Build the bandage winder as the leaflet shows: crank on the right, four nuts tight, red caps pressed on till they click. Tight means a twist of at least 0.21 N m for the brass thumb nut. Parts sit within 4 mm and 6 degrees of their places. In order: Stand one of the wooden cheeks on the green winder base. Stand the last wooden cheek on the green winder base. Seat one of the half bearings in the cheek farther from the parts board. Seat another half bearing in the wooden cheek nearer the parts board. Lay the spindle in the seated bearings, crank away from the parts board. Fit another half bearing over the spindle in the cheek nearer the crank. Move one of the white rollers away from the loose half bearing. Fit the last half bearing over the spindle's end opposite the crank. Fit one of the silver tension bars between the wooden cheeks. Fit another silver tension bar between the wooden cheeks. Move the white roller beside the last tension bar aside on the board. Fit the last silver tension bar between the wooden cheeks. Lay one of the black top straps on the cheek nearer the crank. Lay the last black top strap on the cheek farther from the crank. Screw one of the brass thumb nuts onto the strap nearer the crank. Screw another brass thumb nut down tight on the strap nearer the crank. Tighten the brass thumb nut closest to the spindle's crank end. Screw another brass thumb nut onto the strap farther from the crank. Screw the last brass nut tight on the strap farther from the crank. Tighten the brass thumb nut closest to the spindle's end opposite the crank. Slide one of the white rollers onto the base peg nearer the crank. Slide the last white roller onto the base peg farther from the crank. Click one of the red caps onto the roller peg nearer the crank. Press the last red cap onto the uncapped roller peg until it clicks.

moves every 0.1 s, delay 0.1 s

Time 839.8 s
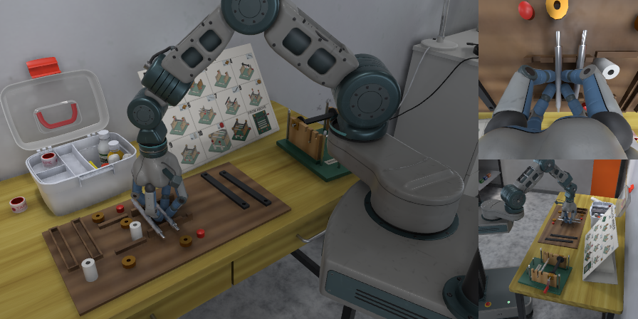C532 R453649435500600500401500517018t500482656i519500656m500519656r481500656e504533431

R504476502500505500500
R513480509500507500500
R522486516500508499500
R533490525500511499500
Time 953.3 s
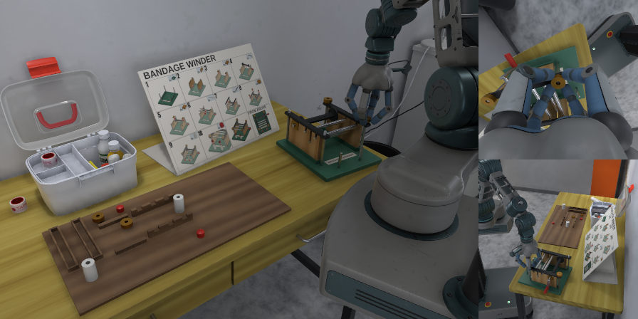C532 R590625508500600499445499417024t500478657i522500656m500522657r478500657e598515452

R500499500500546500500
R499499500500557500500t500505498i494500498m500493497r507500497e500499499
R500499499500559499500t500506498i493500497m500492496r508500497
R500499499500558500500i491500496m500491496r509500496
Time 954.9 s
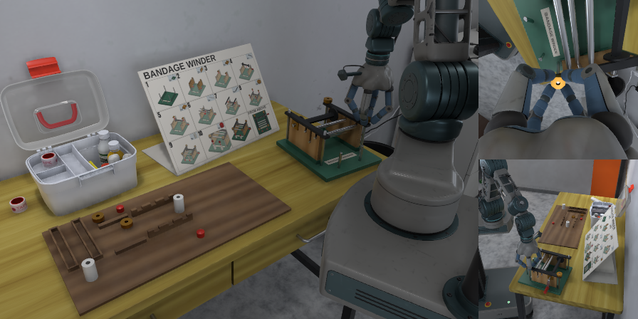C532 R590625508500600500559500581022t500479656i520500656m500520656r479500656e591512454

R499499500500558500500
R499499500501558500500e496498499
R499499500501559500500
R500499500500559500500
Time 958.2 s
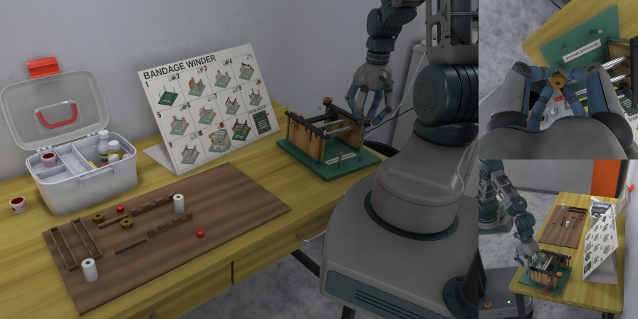C532 R590625508499600500419500559035t500473657i527500658m500527658r473500657e596514453

R500500500500441500500
R500500499500441500500
R500500500501442500500
R500500500501442500500
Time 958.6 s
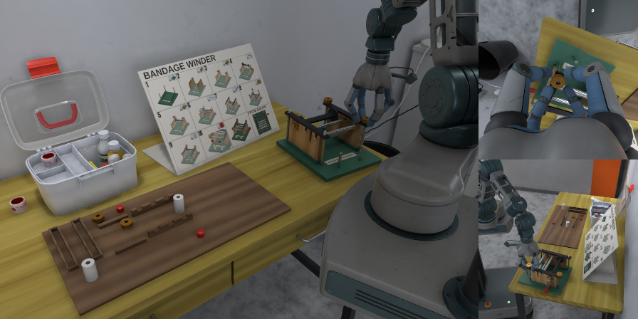C532 R590624508500600499403499476035t500473657i527500658m500527658r473500657e597515452

R500500500500446500500
R500500500500466500500
R500500500500487500500
hold
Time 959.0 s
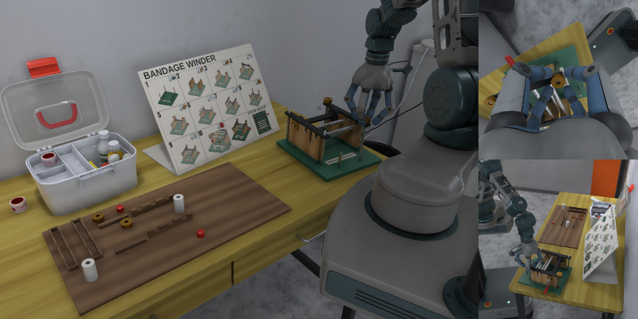C532 R590625508500600499443499418035t500473657i527500658m500527658r473500657e598515452

hold
Rt500505500i494500500m500495500r505500500
hold
Rm500495500
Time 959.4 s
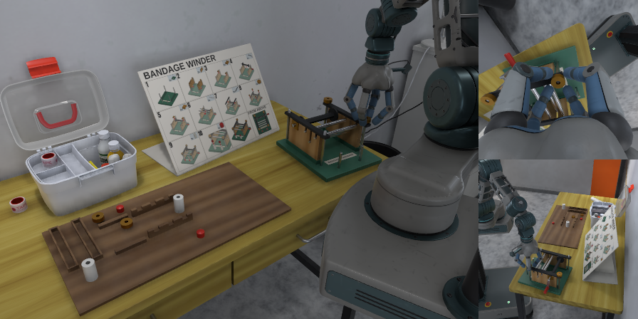C532 R590624508500600499445499417031t500475657i525500658m500525658r475500657e598515452

Ri497500499m500497499r503500499
Rt500505498i492500497m500492497r507500497
Rt500504498m500494497
R500500500500504500500i494500497r504500498
R500499500500524500500i494500497m500495498r505500498e501500499
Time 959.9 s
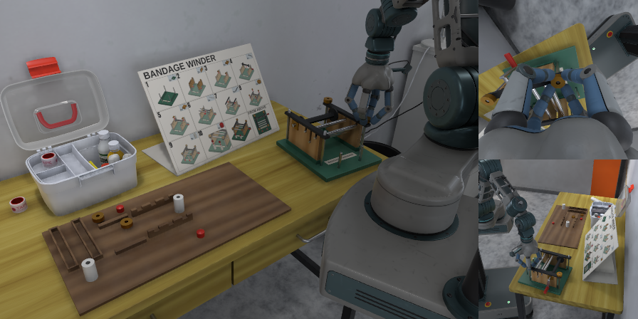C532 R590625508500600499445499417023t500479657i521500657m500520657r479500656e598515452

R500499500500546500500t500504498i492500496m500494497r506500497
R500499500500557500500m500493497r507500497
R500499500500559500500t500505498i491500496m500492497r508500497
R500499500500559500500t500506498i489500495m500491496r509500496
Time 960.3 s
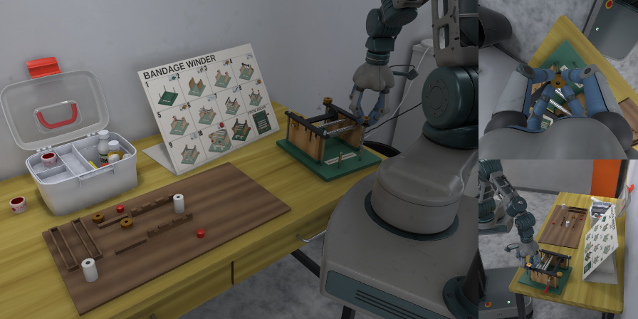C532 R590625508500600500409499459022t500479656i521500657m500520656r479500656e597515452

R500499500500559500500m500490496r510500496e498499501
R500499500500558500500
R500499500500558500500
R500499500499559500500r509500496
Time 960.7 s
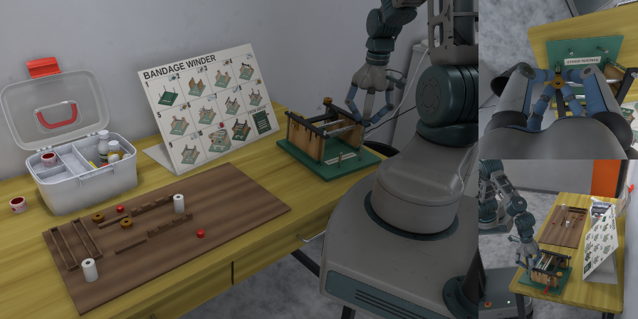C532 R590625508499600500410499544022t500479657i520500657m500520657r480500656e596514452

R500499499499559500500
R500500499500558500500t500505498i490500496m500492496r508500496e497498500
R500500499500558500500i491500496
R500499499500559500500
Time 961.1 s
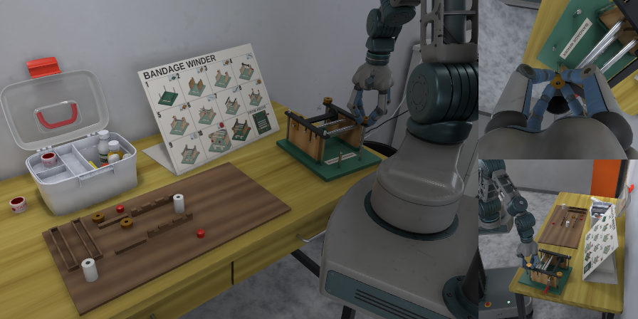C532 R590625508500600500476500597022t500479657i520500657m500520657r480500656e594513453

R499499500500559500500t500504498m500492496r507500497
R499499499500558500500
R499499499500558500500
R499499500500559500500e496499501
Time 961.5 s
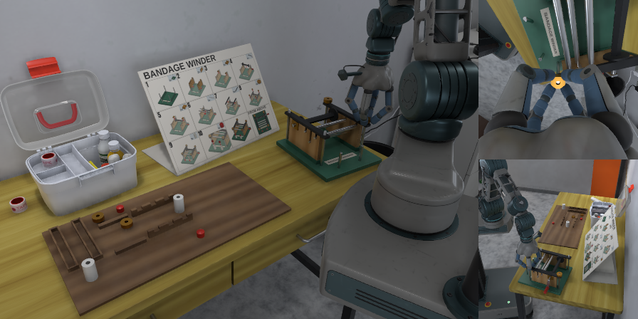C532 R590625508500600501559500581022t500479657i520500657m500520657r479500656e591512453

R499499500500559500500t500505498i490500495m500491496r509500496
R500499499500558500500
R499499500500558500500
R499499500500558500500
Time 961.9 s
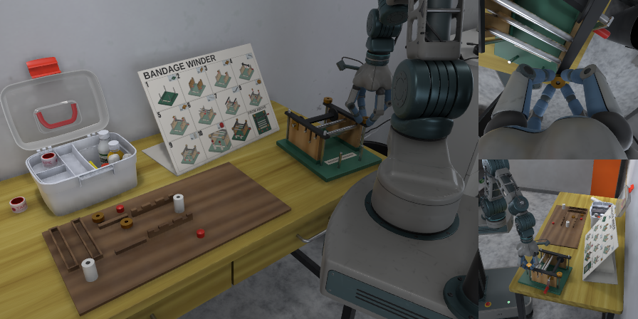C532 R590625508500600500600500507022t500479657i520500657m500520657r480500656e589511454

R499499500501558500500
R499499500501559500500
R499499500500555500500e494500500
R499499500500534500500
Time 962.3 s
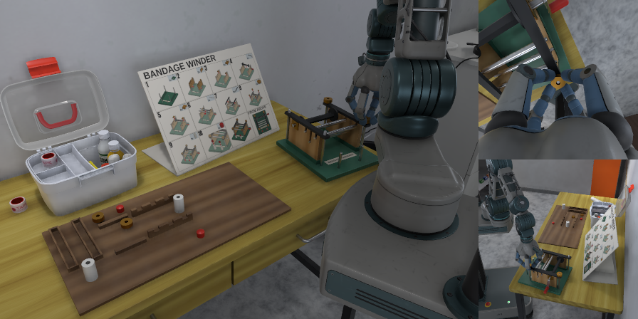C532 R590625508500600500569500428022t500479657i520500657m500520657r480500656e585511455

R499499500500512500500
hold
hold
R499498500t500504499i492500497m500493497r507500497
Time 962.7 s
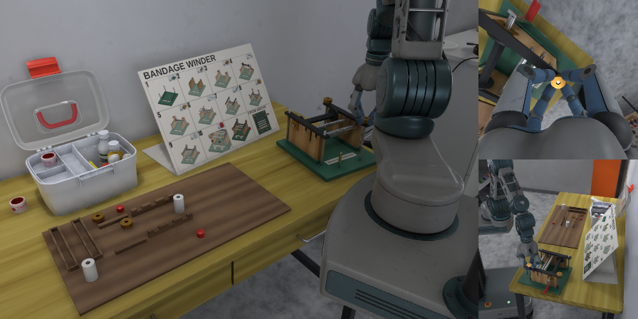C532 R590625508500600500544500410022t500479657i521500657m500520657r480500656e584511455

R499497500500495500500t500501499i497500499m500498499r502500499
R499498500500475500500t500499500i501500500m500501500r499500500
R500498500500453500500t500497500i503500500m500503500r497500500
R500499500500443500500t500496500i504500499m500504500r496500500
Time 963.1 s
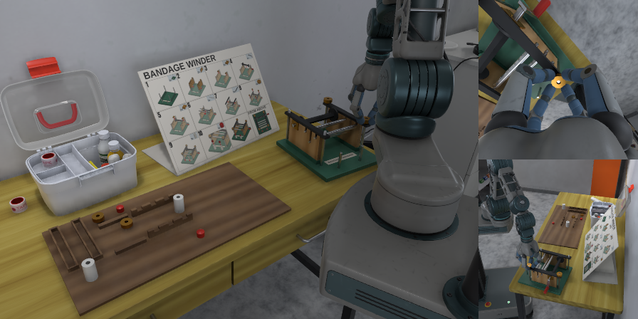C532 R590624508500600500557500418024t500479657i522500658m500521657r479500656e584511455

R500500500500442500500
R500501500500442500500r498500500e511501499
R500500500500441500500t500499500i502500500m500502500r498500500
R501500500500441500500t500498500r498500500
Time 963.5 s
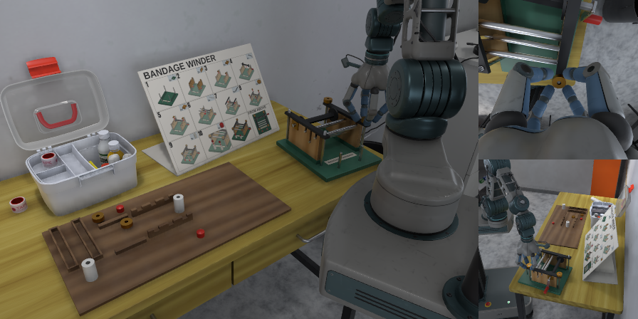C532 R590624508501600500600499500031t500475657i526500657m500525657r476500656e588511454

R500500500500442500500t500498501r498500501
R500500500500442500500m500501501r498500501
R501500500500442500500
R500500500500442500500m500501500
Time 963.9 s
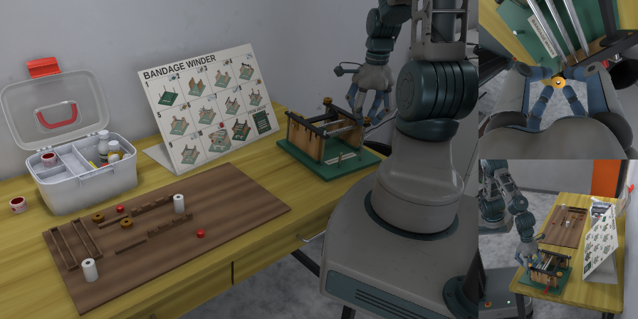C532 R590624508500600501564499577035t500473657i527500657m500527657r473500657e591512453

R499500500499441500500
R500500500499441500500e509503500
R500501500500442500500
R501500500500442500500
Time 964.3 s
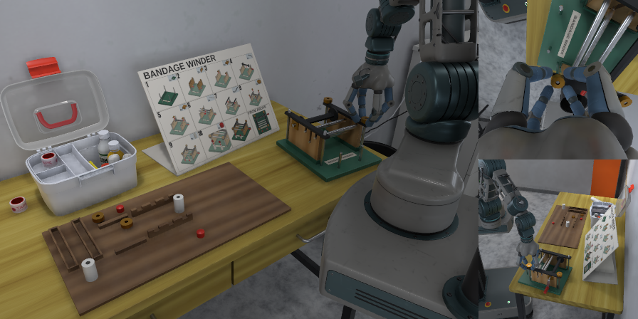C532 R590624508500600500482500598036t500473658i527500657m500527657r473500657e594513453

R499500500500442500500
R499500500500442500500
R501500500500442500500
R500500500500441500500
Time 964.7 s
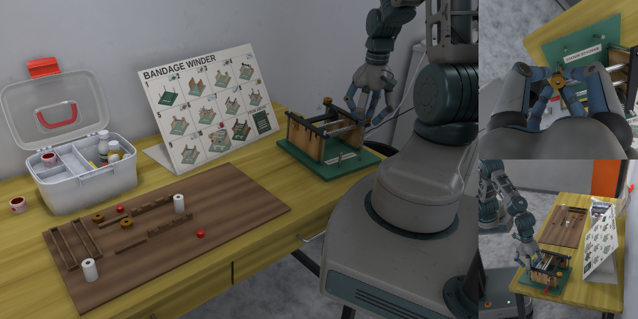C532 R590625508500600500420500559036t500473658i527500657m500527657r473500657e596513453

R500500500500441500500
R500500500500442500500i501500501e505504498
R500499500500442500500
R500499500500441500500
